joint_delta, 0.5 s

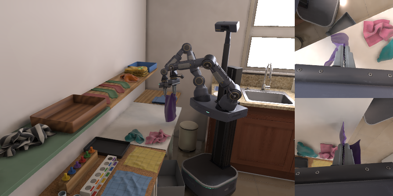R joints 42 12 8 116 5 46 -108, 350 -345 1007, 14 35 -93, -93 37 0, 3. L joints -43 55 16 69 -27 83 -11, 392 -154 1092, -3 13 -99, 97 26 0, 3. Torso joints 594. Base. Camera 1532 1277 1670, -49 -81 -33, -86 51 1

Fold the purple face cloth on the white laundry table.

R404449479534234510683498 L510519532593446399372498 B500500500
